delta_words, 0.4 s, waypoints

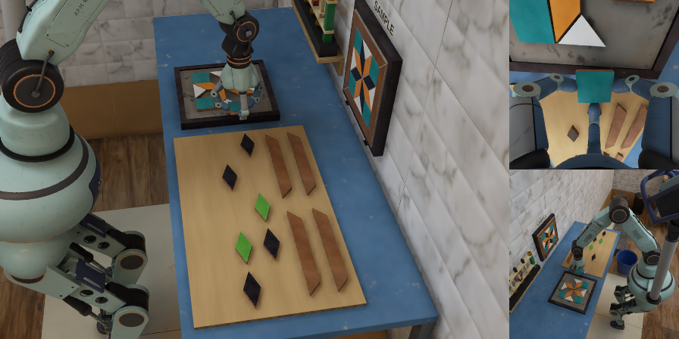R -31 950 1217, 0 100 -1, 96 0 -29, 43, tips 0 -34 134, 28 18 134, -18 10 129. Base. Camera 1003, 1 69 73, 100 -1 0

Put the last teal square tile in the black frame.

R right 24 down 10 away 66 tipaway 1 ccw 1 close 15t500510496i493488495m501500500 B500500500
